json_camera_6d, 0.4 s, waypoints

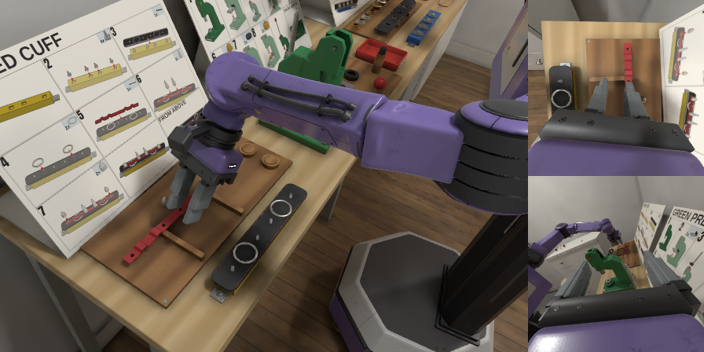R 124 -470 898, -44 66 -61, -89 -22 40, 94. L -125 50 633, -42 84 35, -72 -54 44, 30. Camera 574, 10 -70 -71
{"right": {"position": [0.124, -0.470, 0.898], "rotation": [-0.128, -0.717, -0.686, -0.890, -0.221, 0.398], "gripper": 0.094}, "left": {"position": [-0.125, 0.050, 0.633], "rotation": [-0.551, 0.069, -0.832, -0.723, -0.536, 0.435], "gripper": 0.030}}

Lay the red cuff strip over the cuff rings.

{"right": {"position": [0.124, -0.470, 0.898], "rotation": [-0.128, -0.717, -0.686, -0.891, -0.221, 0.397], "gripper": 0.094}, "left": {"position": [-0.156, 0.048, 0.657], "rotation": [-0.412, 0.150, -0.899, -0.844, -0.435, 0.314], "gripper": 0.030}}
